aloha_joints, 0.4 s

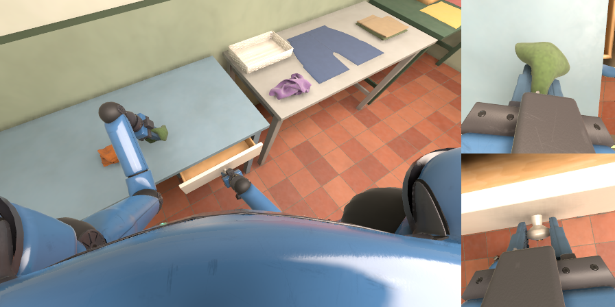R joints -35 -15 92 -10 -38 16, 412 -13 702, 58 27 -77, 42 -91 0, 35. L joints 18 18 102 21 -112 -90, 544 288 923, 20 -28 -94, -97 -17 -16, 22. Torso joints 676. Base. Camera 93 -5 1581, 44 -4 -90, -9 -100 0
[0.311, 0.310, 1.789, 0.361, -1.958, -1.569, 0.23, -0.609, -0.254, 1.601, -0.177, -0.661, 0.273, 0.38, 0.676, 0.000, 0.000, 0.000]

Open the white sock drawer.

[0.120, 0.158, 1.953, 0.319, -1.941, -1.320, 0.14, -0.689, -0.462, 1.747, -0.273, -0.618, 0.419, 0.00, 0.676, 0.000, 0.000, 0.000]
